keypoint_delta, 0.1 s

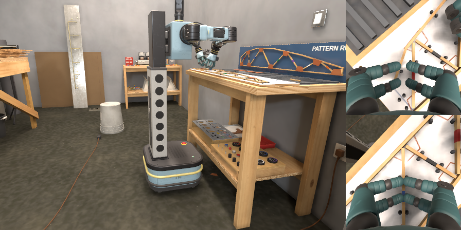R 290 128 1794, -28 94 17, 52 0 86, 0, tips 19 -6 109, 19 7 108, -19 7 109, -19 -7 109. L 287 111 1953, 37 91 -20, -48 0 -88, 7, tips 19 12 109, 19 -12 109, -19 -12 109, -19 12 109. Base. Camera 998, 0 28 96, 100 0 0

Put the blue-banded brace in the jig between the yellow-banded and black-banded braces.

R498502501t500501499i500498499m500498499r500502499 L500500500498500496502500504t500500500i500500500m500500500r500500500 B500500500
